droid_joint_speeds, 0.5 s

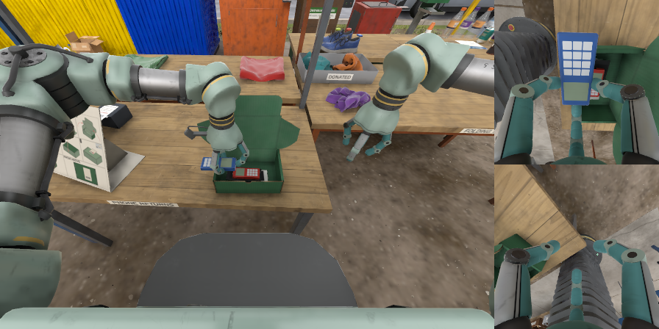R joints 111 55 -107 104 -112 106 -7, 476 -322 1000, 0 0 -100, -94 -34 0, 59, tips 0 -38 147, 33 19 146, -32 19 147. L joints 102 22 -102 105 -110 96 82, 461 57 958, -1 0 -100, 87 50 -1, 46, tips 0 31 146, 29 -16 145, -25 -15 145. Torso joints 348. Base. Head 0 50. Camera 105 -4 1377, 64 0 -77, 0 -100 0

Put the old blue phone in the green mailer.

[-0.01, 0.00, 0.00, -0.02, 0.00, -0.01, -0.02, 0.58, 0.000, 0.000, 0.000, 0.000, 0.000, 0.000, 0.000, 0.000, 0.000, -0.14, -0.42, -0.04, -0.61, -0.01, -0.05, -0.15, 0.78, 0.000, 0.000, 0.000, 0.000, 0.000, 0.000, 0.000, 0.000, 0.000, 0.000, 0.000, 0.001, -0.001, 0.00, 0.00]
